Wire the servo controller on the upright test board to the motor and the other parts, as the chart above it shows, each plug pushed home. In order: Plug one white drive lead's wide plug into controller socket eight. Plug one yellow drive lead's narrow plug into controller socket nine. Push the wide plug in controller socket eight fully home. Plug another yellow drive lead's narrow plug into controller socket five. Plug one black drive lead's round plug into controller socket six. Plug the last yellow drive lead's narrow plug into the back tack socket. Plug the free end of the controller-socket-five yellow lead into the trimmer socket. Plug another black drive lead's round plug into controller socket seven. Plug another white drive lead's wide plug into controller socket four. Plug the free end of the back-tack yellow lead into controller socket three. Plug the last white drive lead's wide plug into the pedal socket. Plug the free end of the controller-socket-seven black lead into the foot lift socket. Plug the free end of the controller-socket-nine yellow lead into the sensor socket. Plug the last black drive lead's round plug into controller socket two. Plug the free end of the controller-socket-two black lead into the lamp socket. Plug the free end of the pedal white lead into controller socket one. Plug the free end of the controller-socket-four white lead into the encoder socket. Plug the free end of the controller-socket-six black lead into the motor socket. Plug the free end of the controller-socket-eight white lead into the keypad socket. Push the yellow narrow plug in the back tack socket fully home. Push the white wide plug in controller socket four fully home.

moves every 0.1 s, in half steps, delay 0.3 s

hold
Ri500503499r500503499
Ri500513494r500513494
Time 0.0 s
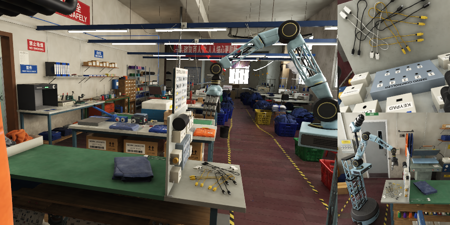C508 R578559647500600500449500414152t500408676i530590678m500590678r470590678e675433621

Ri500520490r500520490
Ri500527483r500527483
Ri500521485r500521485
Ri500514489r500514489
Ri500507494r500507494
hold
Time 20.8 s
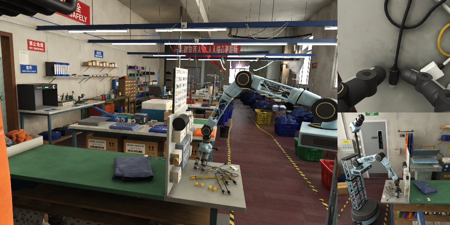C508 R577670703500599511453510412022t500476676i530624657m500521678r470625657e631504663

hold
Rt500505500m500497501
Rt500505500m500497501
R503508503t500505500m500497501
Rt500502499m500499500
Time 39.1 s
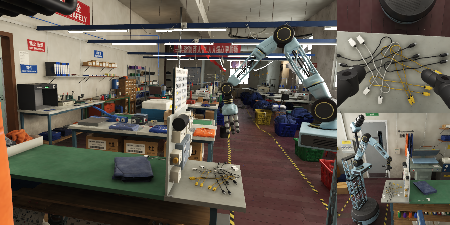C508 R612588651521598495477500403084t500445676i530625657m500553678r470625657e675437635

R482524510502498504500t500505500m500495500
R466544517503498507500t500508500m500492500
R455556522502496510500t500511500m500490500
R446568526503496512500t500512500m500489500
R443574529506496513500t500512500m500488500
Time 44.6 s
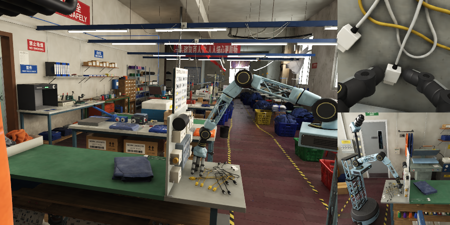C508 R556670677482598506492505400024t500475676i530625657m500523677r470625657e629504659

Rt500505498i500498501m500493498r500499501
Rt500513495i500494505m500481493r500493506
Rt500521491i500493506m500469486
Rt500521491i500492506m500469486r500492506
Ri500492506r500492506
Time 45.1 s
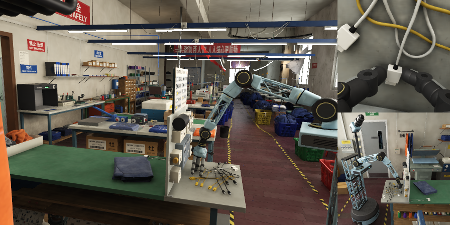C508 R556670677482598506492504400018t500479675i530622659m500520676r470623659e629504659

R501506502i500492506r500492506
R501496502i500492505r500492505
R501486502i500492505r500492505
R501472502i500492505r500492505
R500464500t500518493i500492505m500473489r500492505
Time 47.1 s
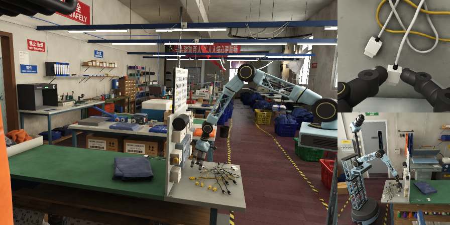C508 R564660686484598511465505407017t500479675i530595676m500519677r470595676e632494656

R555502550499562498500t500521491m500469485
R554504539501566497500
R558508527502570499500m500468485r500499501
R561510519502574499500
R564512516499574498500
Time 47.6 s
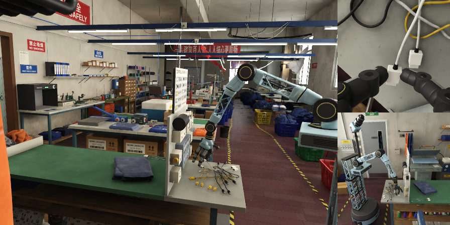C508 R580661702494598517417505444016t500480675i530595676m500519677r470595676e630493653

R558516514499568498500
R544520511502554499500
R529524507502536499500
R514524503499516498500
R505522502499504498500
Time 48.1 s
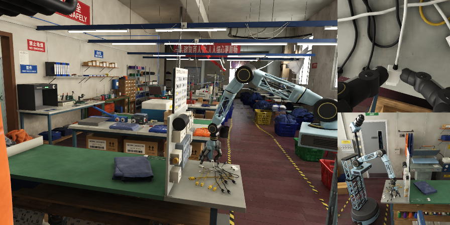C508 R595664706505598518400504504016t500480675i530595676m500519677r470594677e626496648

R501514502t500518492m500472487
R499506498t500513495i500497501m500480492r500498501
Rt500510497m500484495
Rt500512496i500499501m500481493r500499500
R500502500t500515494m500477490r500501499
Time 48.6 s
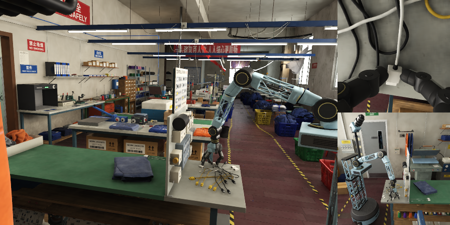C508 R597669707507598518401505512016t500480675i530595676m500519677r470594677e624500648

Rt500517493m500474488
Rt500520491i500500499m500470485
Rt500510496i500500499m500484494
Rt500499500i500500501m500500501r500499501
Ri500499501m500501500
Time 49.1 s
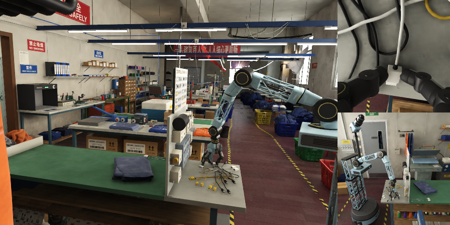C508 R597669706507598518401505512016t500480675i530594676m500519677r470594676e624500648

Rt500499500i500500501
Rt500499500m500500499
Rt500499500m500501500
Rt500496500i500500499m500503500
Ri500501499
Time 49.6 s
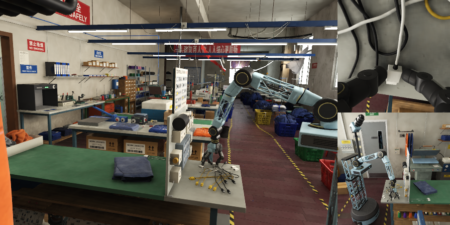C508 R597669706507598518401505512021t500478675i530595677m500521678r470593677e625500648

Ri500500499
Rt500499500
R500496500
R500490500i500499501m500499500
R500476500
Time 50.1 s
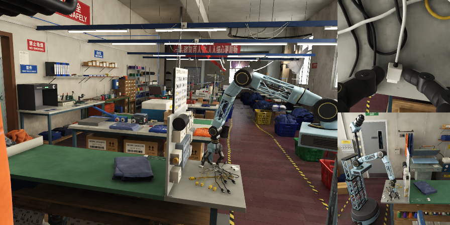C508 R597669706507598518401505512027t500474675i530595676m500524678r470593677e624500648

R500460500i500512494m500501500r500516492e506468484
R500462500t500499500i500517491m500501500r500517491
R502480499i500520488r500517490
Ri500516489r500515490
Ri500513490r500515489
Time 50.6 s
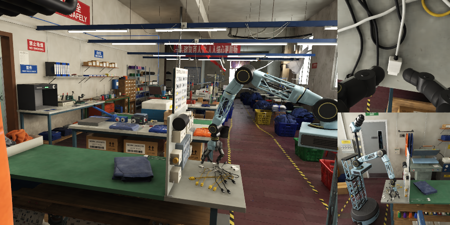C508 R597663706507598518401505512027t500474675i530600674m500524678r470601674e625496646

Ri500509493
R500496500t500496500m500504500r500506495
R500486500t500492500i500502498m500508500
R500472500t500489500m500510500
R501456497500498500500t500488500m500511500
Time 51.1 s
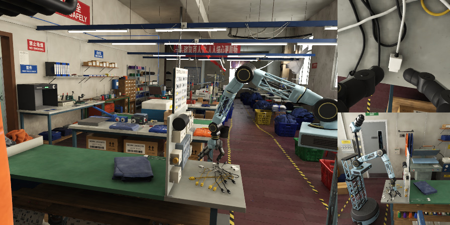C508 R597661706507598518401505512030t500473675i530624658m500525678r470623659e626494646

R503440488496488502500t500488500i500501499m500511500
R508430473492476501500t500488500m500512500
R511422460489464500500t500488500m500512500
R511418445487452499500t500488500m500511500
R512416438484444498500m500508500
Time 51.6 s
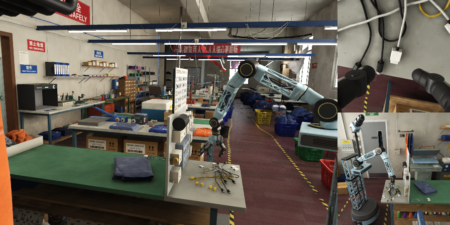C508 R597651704505598517400505505058t500458676i530624657m500540678r470623658e629486645

R513416435483442496500
R513416435482442495500
R512416433482442493500
R512416433483440492500e562446497
R511414434484440489500e551452486
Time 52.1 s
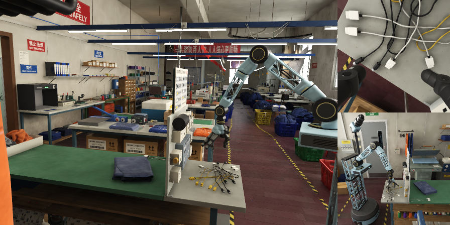C508 R601626687502600505411504454084t500445676i530624657m500553678r470623658e651460648

R510416432485442487500e545456483
R510416432485442487500e539462479
R509418435487444486500e533466475
R508422438491446484500
R506436445492454486500
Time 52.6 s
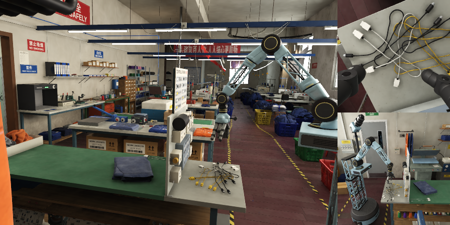C508 R604604669511599496449502414085t500445676i530624657m500553678r470623658e666446643

R505454461493468490500
R502474480497482493500
hold
R498500496
hold
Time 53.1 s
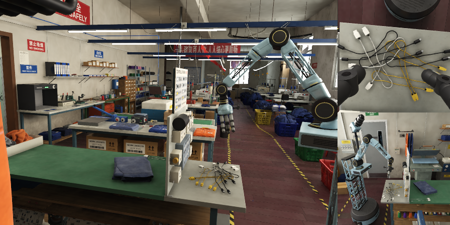C508 R606589658521598496482500402085t500445676i530624657m500553678r470623658e671441638

hold
R495516498502510504500t500504500m500496500
R488536497507522506500t500507500m500493500
R480560494510536509500t500510500m500490500
R474576490514544511500t500512500m500489500
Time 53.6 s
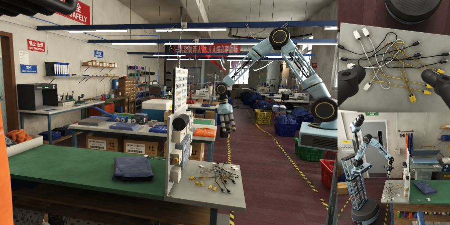C508 R606590657521598496481500402084t500446676i530624657m500552678r470623658e670441637

R471584489518550512500t500512500m500489500
R470586487520550511500t500512500m500488500
R469584485521548508500t500512500m500488500
R469584485520548506500t500512500m500488500
R468586486522548506500t500512500m500489500
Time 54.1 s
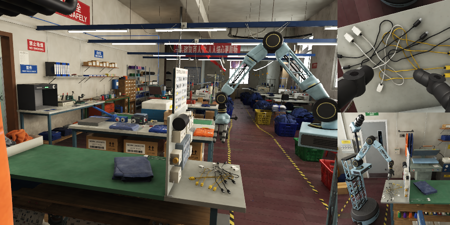C508 R600607655514599502447509416056t500459676i530624657m500538678r470623658e660446635

R468586488521548504500t500505499i500499501m500492498r500500499
R468586486522548501500t500501500i500501500m500499500r500501499
R467586488522548499500t500502500m500499500r500502498
R466586487521546497500t500504499i500499501m500495499r500503497e417596416
R465584489520544496500t500512496i500495504m500482493r500499500e425602424
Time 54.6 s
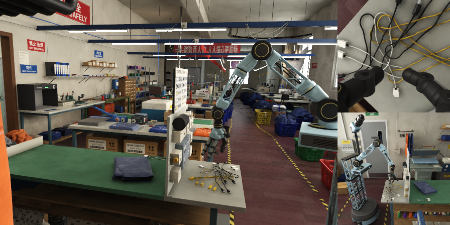C508 R591630652514598514415519450026t500473675i530624657m500522677r470622660e638461621

R459574492517538495500t500501501i500501499m500500501r500503497
R455560498513530494500t500503500i500502498m500497500r500504497
R461546502507518497500t500496502i500505496m500509504r500505496
R471534504i500505496r500505496
R486526502
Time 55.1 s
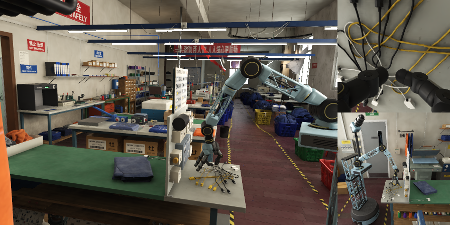C508 R580653650527594523404529494015t500478675i530621661m500516676r470620662e616491602

R496520502
R500512500r500502498
hold
hold
Rr500503497
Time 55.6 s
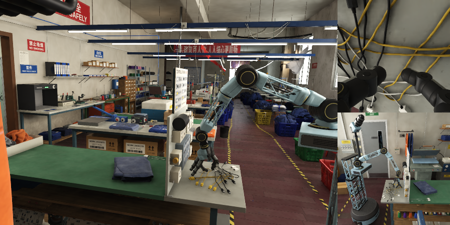C508 R577660650528593523405530497022t500476676i530623658m500521678r470623659e613498602

hold
R501504502
R499508503
R499510503
R500508500
R502506499
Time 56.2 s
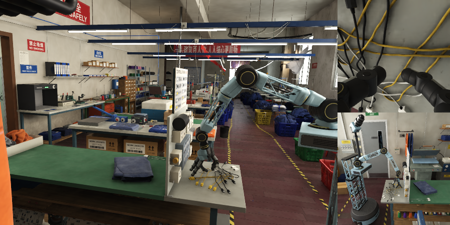C508 R577660650528593523404529497022t500476676i530623658m500521678r470622659e612499602

R500506500
R500508500
R500500500i500502498
hold
Ri500502497
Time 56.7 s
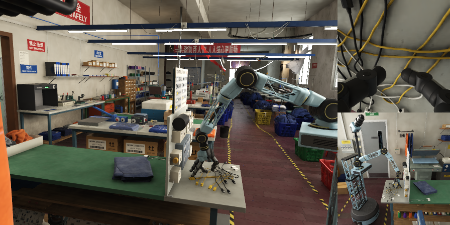C508 R576662650527593523404529497022t500476676i530624658m500521678r470622659e612500602

R500500500
hold
Ri500504496
Ri500504495
R503502503i500504495
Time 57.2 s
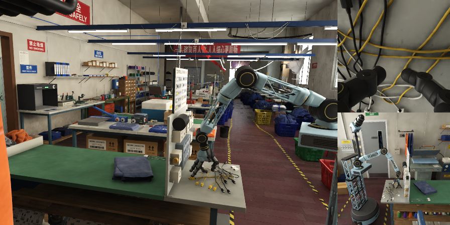C508 R576662650527594523404528497022t500476676i530623659m500521678r470622659e612500602

R505504507i500504494
R511504519i500504494
R518502531i500504494
R523502538i500500498
R522498534i500501497
R513482520i500502496
R505466507i500503495
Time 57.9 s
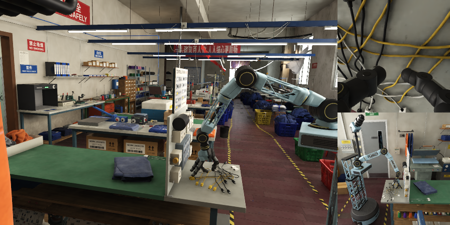C508 R579662655527594523404528496022t500476676i530625657m500521678r470622659e612499606

R500472500
Ri500503497
Ri500502498
hold
Rt500501500m500499500r500502498
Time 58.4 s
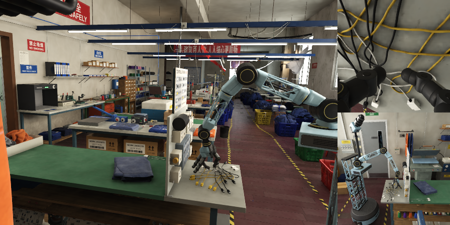C508 R581657658527593523404529497022t500476676i530623659m500521678r470622659e614495607

R505500498500496500500i500505496r500504497
R509500496501490502500
R509500490500474504500i500504497r500502498
R502500484498456505500i500501499
R488500483497438508500
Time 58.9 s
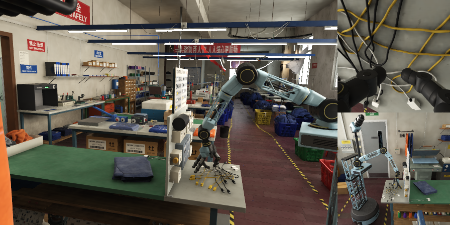C508 R582658658527593524404529495021t500477676i530623659m500521678r470623658e614494606

R476500484495428509500
R468500486495424509500
R464502487494422507500i500502498
R460500489492422506500
R462502488490424507500
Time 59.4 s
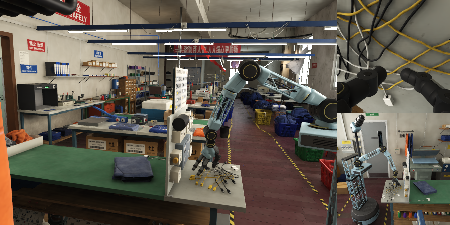C508 R579658654507595529418523448020t500477676i530623658m500521678r470625657e617488605

R464502492489428505500
R464502494490432502500
R465500496490438502500
R467500495490442502500e530510603
R468500497491444500500e530516598
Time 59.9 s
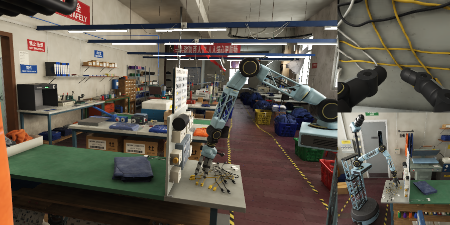C508 R568658651486597519472514405020t500477676i530623659m500520678r470625657e622485623

R463502496491448500500e531528605
R459502501493456499500e530538603
R465500504496472500500e522534575
R474498505496488500500e512524543
R486498502e505510517
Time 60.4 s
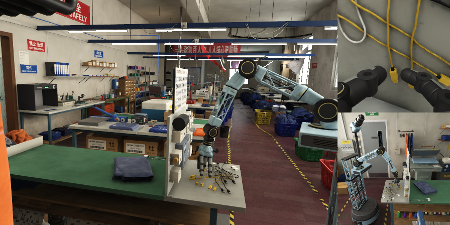C508 R558659649481598503523507403020t500477676i530623659m500520678r470625657e629491648

Re501506506
hold
hold
R500504500499490507500
R501506497496480515500
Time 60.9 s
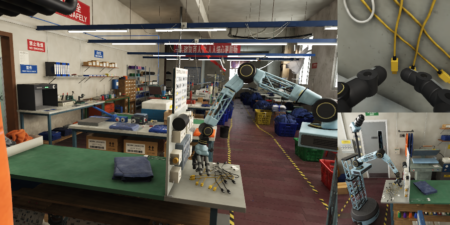C508 R553659650481598499532505405020t500477676i530623659m500520678r470625657e630494654

R502510499491472519500e537520569
R502512499486466523500e551538596
R496516502488466523500e556554602
R493522503490474517500e550560589
R490522502491486510500
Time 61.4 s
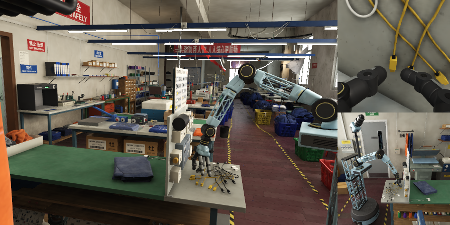C508 R553660649472595491546505411020t500477676i530623659m500520678r470625657e636498666

R490516502
R492510501
hold
hold
hold
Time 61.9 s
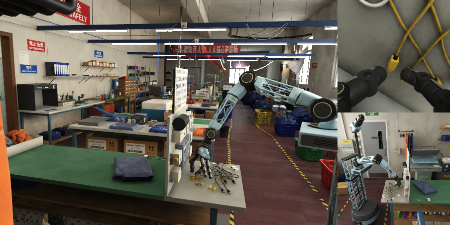C508 R551665649464591480559505419020t500477676i530623659m500520678r470625657e643508679

hold
R499500503500498500500
R498502505
R497504508502498499500
R496508506
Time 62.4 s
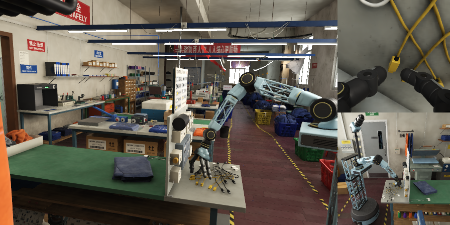C508 R551665649464591480559505419020t500477676i530623659m500520678r470625657e643510680

R499510503500498500500
R501512502
R502510499
R502508495
R503504492
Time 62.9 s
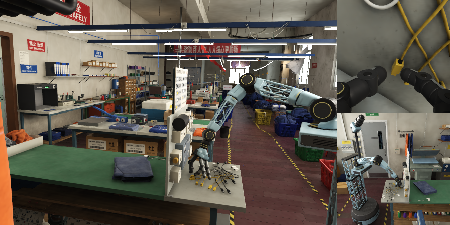C508 R550667650465591479560505420020t500477676i530623659m500520678r470625657e643512680

R503502492
R503502492
hold
R500502500
R499502503
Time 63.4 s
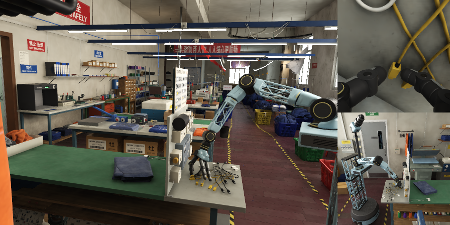C508 R550669649465591479561505421020t500477676i530623659m500520678r470625657e642513680

R501504502
R500506500
R500506500
R500506500
R500500500
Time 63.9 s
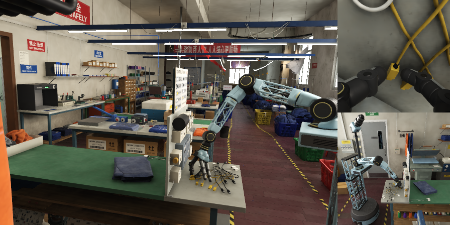C508 R551669649465591479561505421020t500477676i530623659m500520678r470625657e642513680

hold
hold
hold
Rm500501500
hold
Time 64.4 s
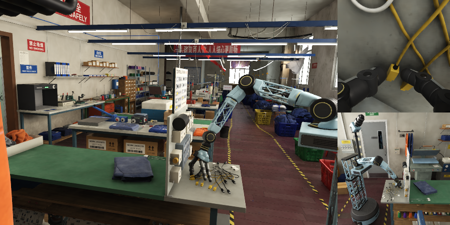C508 R551670649465591479561505421020t500477676i530623659m500520678r470625657e642513680

R500504500
R500510500
R501512502t500503500i500502498m500498501
Rt500504500m500498501
R499510503t500505500
Rt500505500m500497501
Rt500505500
Rt500505500m500497501
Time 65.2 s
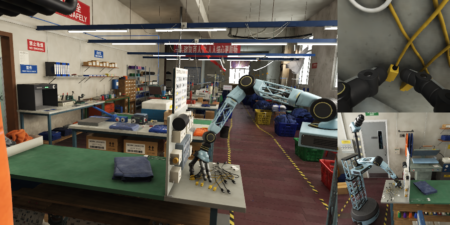C508 R551670648465591479561505421016t500480676i530622659m500519677r470625657e642514680

Rt500507497i500501499m500490496r500497502
Rt500514493i500498502m500477490r500493506
Rt500521489i500494505m500468483r500493506
Ri500492506m500470485r500492506
Ri500490507m500470485r500492506
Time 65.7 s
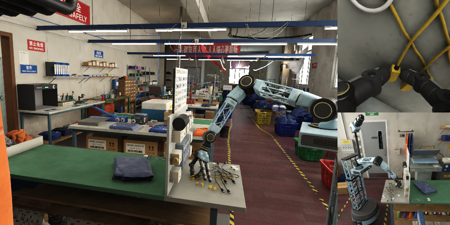C508 R550670649465591479561505421011t500483676i530622660m500518677r470624658e642514680

Rt500520491i500490507r500492506
R500504500i500491506r500492505
R499492503r500492505
R501480502r500492505
R506472499i500497502r500492505
